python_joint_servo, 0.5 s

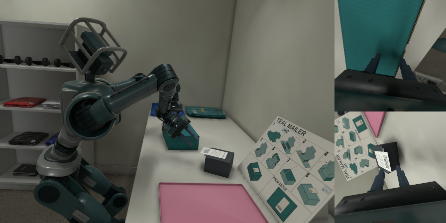R joints 124 10 -131 112 -110 86 45, 502 -140 107, 64 -50 -58, -49 32 -81, 32. L joints 104 38 -99 98 101 -89 -34, 469 157 105, 0 0 -100, -100 7 0, 54. Torso joints 259. Base. Camera 128 -1064 502, 24 94 -25, 97 -23 7
right.servo_j([2.160, 0.167, -2.279, 1.960, -1.922, 1.497, 0.789])
right.gripper.move(0.032)
left.servo_j([1.824, 0.664, -1.719, 1.719, 1.765, -1.552, -0.602])
left.gripper.move(0.054)
torso.move(0.259)
base.move(0.000, 0.000, 0.000)

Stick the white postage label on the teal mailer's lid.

right.servo_j([2.053, 0.150, -2.316, 1.959, -2.108, 1.590, 0.910])
left.servo_j([1.863, 0.691, -1.691, 1.424, 1.783, -1.672, -0.911])
left.gripper.move(0.047)
